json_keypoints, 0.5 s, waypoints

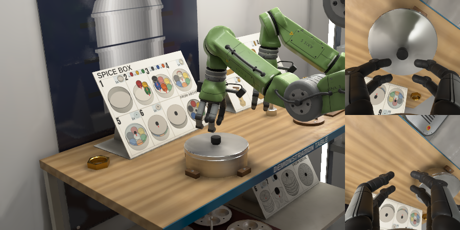R 477 -15 145, 12 8 -99, -58 82 0, 34, tips 18 -24 146, 18 25 146, -18 25 147, -18 -25 147. L 507 190 117, 13 5 -99, -43 90 -1, 43, tips 18 30 131, 18 -29 131, -18 -28 130, -18 29 130. Base. Camera -314 1084 562, 70 -64 -31, -69 -72 -6
{"right": {"points": [462.4, -24.9, 263.5, 492.2, -36.9, 144.8, 461.3, 7.0, 144.7], "thumb": [18.4, -24.5, 146.3], "index": [18.4, 25.2, 146.2], "middle": [-18.4, 25.2, 146.6], "ring": [-18.4, -24.7, 146.7]}, "left": {"points": [491.5, 183.3, 235.4, 493.7, 218.1, 116.4, 520.5, 161.5, 116.8], "thumb": [18.3, 29.6, 130.7], "index": [18.4, -29.1, 130.8], "middle": [-18.4, -28.4, 130.2], "ring": [-18.4, 28.7, 130.3]}, "base": [0.0, 0.0, 0.000]}

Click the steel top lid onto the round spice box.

{"right": {"points": [462.1, -24.6, 263.6, 492.1, -36.8, 144.9, 460.9, 7.5, 144.8], "thumb": [18.4, -25.0, 146.2], "index": [18.4, 25.3, 146.2], "middle": [-18.4, 25.3, 146.5], "ring": [-18.4, -24.1, 145.9]}, "left": {"points": [452.0, 290.8, 256.0, 453.8, 325.9, 137.0, 480.8, 269.0, 137.3], "thumb": [18.3, 29.9, 130.5], "index": [18.4, -29.5, 130.5], "middle": [-18.4, -28.5, 130.2], "ring": [-18.4, 28.1, 129.6]}, "base": [-0.1, 0.0, 0.000]}
